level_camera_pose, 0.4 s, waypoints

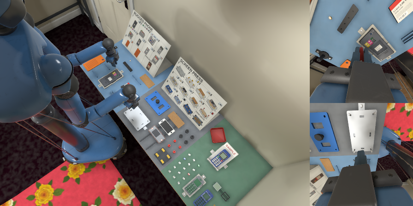R -140 1271 529, 0 100 -1, -68 0 -73, 0. L -295 1309 885, 0 100 0, -33 0 -94, 14. Base. Camera 1407, 0 92 40, 100 0 0
R465818382500600499432500427000 L426827471500600500467500406014 B500500500

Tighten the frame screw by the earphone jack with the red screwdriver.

R465818382500600499432499427000 L426828471499600500414499449000 B500499500
